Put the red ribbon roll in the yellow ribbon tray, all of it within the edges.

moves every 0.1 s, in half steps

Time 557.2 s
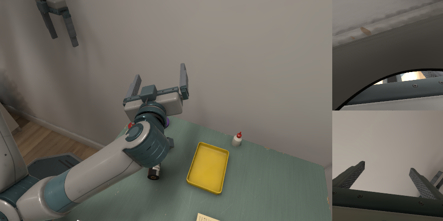C545 R494584371507507600405532504128e415617288 L386603454500600500586500448128e341464466

R497498499 L497498499
R497492499 L497494499
R497482499e503484501 L497482499e503486501
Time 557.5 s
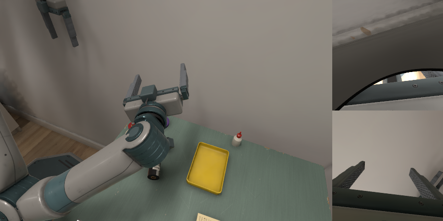C545 R495584371507507600405532504128e416617288 L387602454500600500586500448128e341464466

R496464500e503468501 L497466499e503470501
R496448500e503452501 L496448500e501454502
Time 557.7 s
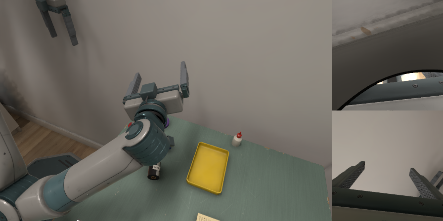C545 R495581371507507600405532504128e416615288 L387600454500600500586500448128e341461466

R496434500e506444498 L496436500e494446502
R497434499e507442497 L496434500e493444503
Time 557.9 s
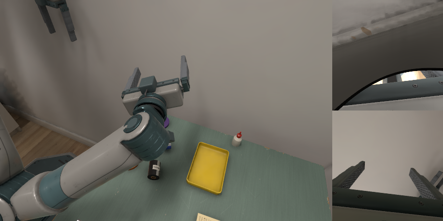C545 R494576371507507600405532504128e416611288 L386595454500600500586500448128e341457466

R497440499e506444498 L497440499e497448503
R497448499e503448501 L497448499e503452501
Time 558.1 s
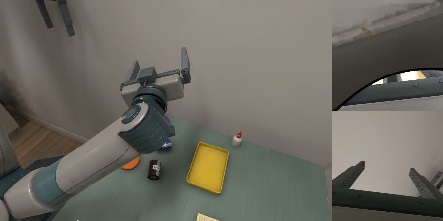C545 R494571371507507600405532504128e416606288 L386589454500600500586500448128e340452467

R497448499e501450502 L497450499e503452501
R497446499e501450502 L498450501e503452501
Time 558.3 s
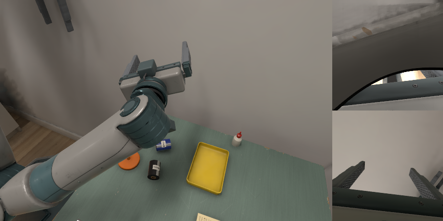C545 R495567371507507600405532504128e416601288 L386585454500600500586500448128e340447467

R496446500e501450502 L497448499e503452501
R496448500e501450502 L497448499e503452501
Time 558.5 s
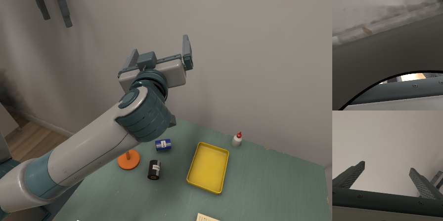C545 R495562371507507600405532504128e416597288 L387581454500600500586500448128e340443467

R496456500e499452503 L496456500e508454499
R497468499e498462505 L496470500e513466499
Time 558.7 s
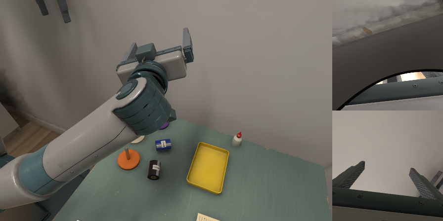C545 R494558371507507600405532504128e416593288 L387577454500600500586500448128e340439466

hold
hold
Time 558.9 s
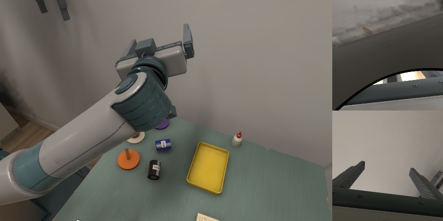C545 R494556371507507600405532504128e415590288 L386575454500600500585500448128e341436466

hold
hold
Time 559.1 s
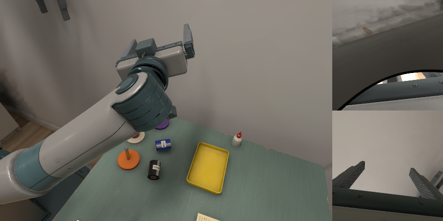C545 R495556371507507600405532504128e415590289 L387575454500600500585500448128e341436466

R496496500
hold
R494504500497498497500
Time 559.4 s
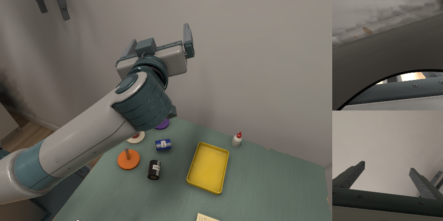C545 R494556371507507600405532504128e415590289 L386575454500600500586500448128e341436466

R490514502491496493500
R486528503484492487496
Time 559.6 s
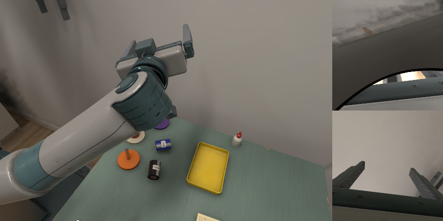C545 R494557372506508599406534503128e416590288 L386575454500600500586500448128e341436466

R480540503478488481500
R476550505472484479497 L497498499
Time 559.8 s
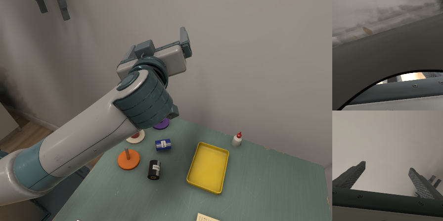C545 R493561372504514599408538498124e416589287 L386575454500600500586500448128e341436466

R472558504467482476500
R472562504464482473497
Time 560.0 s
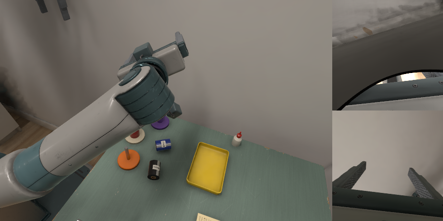C545 R491566373500523597411544490121e417587285 L387575454500600500586500448128e341436466

R471562503464482473500
R468564501464482473497
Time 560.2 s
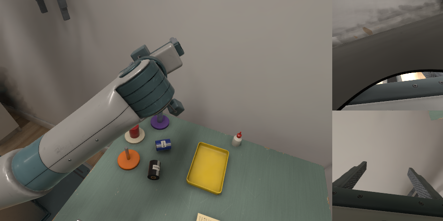C545 R489571373497533594416550480118e418585283 L387575454500600500586500448128e341436466

R468562501464482473500
R470562501463482471496
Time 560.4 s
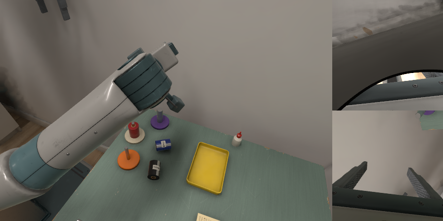C545 R486577373495543590421554470115e418583281 L387575454500600500586500448128e341436466

R470560501464482473500
R470562499464482473497
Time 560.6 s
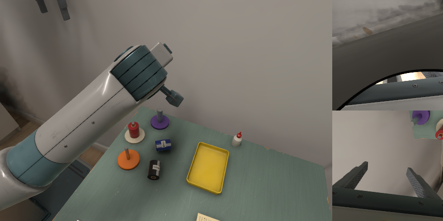C545 R484583373495553585428556460111e419581279 L387575454500600500586500448128e341436466

R470560499464482473500
R470558499464480473497e510484487
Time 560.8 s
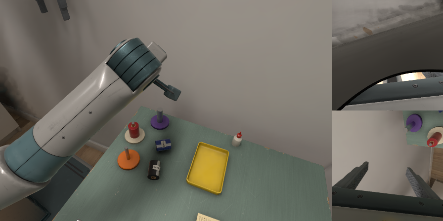C545 R482588373495562578435557450108e420579277 L387575454500600500586500448128e341436466

R471558498464482473500e511484489
R471558498464482473497
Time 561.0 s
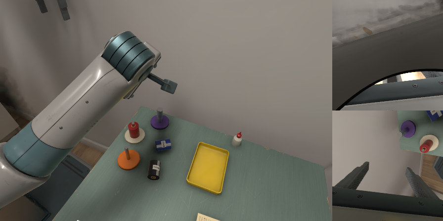C545 R479593373496571571442556441105e420578276 L387575454500600500586500448128e341436466

R471558496464482473500
R470556494464482473497
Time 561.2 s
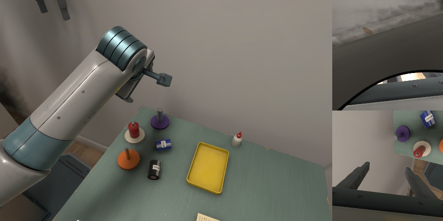C545 R478597373498576565448554434102e421576275 L387575454500600500586500448128e341436466

R470554494466482472500
R471554496466482472497
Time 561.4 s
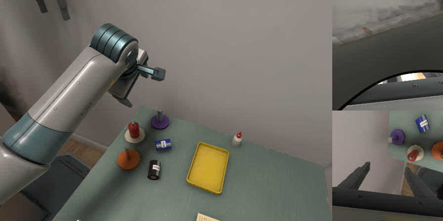C545 R475604373502584554458550424099e422574274 L387575454500600500586500448128e342436466

R471554496466482472500
R471552496464482473496
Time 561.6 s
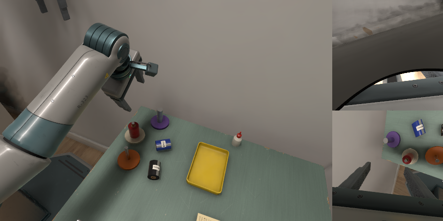C545 R472609373506589545467545417096e424573274 L386575454500600500586500448128e342436466

R473552496464482473500
R473550496464482473497
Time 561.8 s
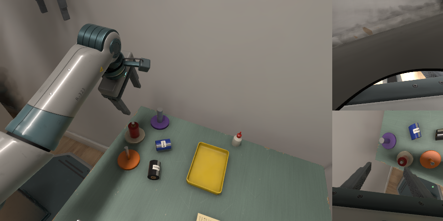C545 R470614372512593536475537411092e426573274 L386575454500600500586500448128e342436466

R473550496464480473500
R471548496466480472497
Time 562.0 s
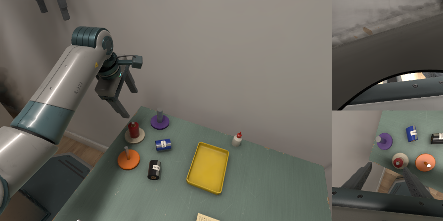C545 R468618372517595526483529406089e429573276 L387575454500600500586500448128e342436466

R471548496466482472500
R471546496467482474500
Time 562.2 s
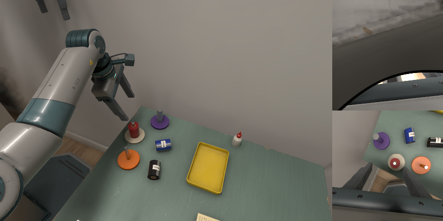C545 R466623372524595518490520403086e431573278 L387575454500600500586500448128e342436466

R475542497467484476500
R478536498472486479496
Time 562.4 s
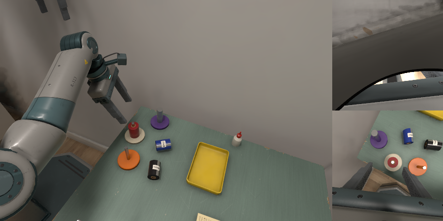C545 R464626372529595511495513401086e433576282 L387575454500600500586500448128e342436466

R482528498478490483500
R484520498485492489500
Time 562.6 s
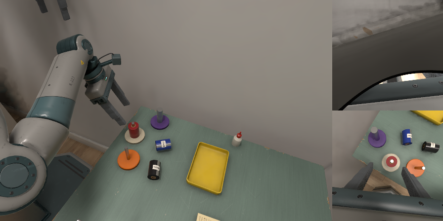C545 R462630371536593504501504400082e433578285 L387575454500600500586500448128e342436466

hold
hold
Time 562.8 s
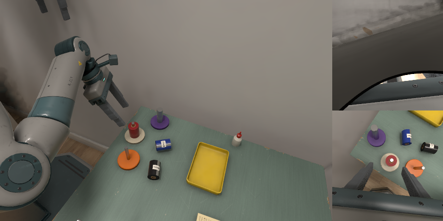C545 R461631371538592501502500400082e433579286 L387575454500600500586500448128e342436466

hold
hold
hold
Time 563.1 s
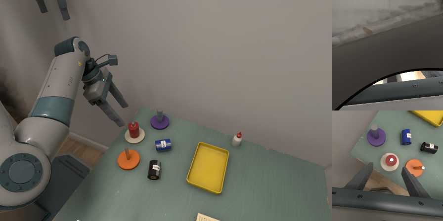C545 R461631371538592501503500400082e433579286 L387575454500600500586500448128e342436466

hold
R496496500
hold
R496496500
